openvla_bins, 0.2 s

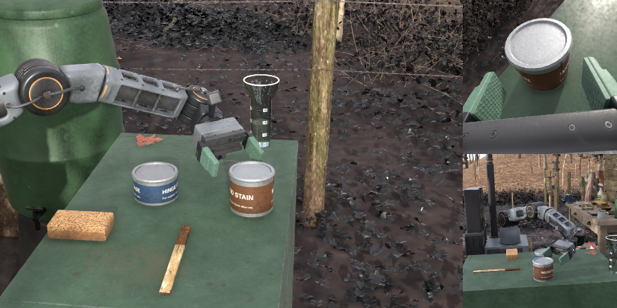R 9 14 1423, 47 63 -61, -87 20 -46, 94. Camera 1561, 0 -92 -40

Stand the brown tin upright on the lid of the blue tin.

129 130 127 128 128 128 255
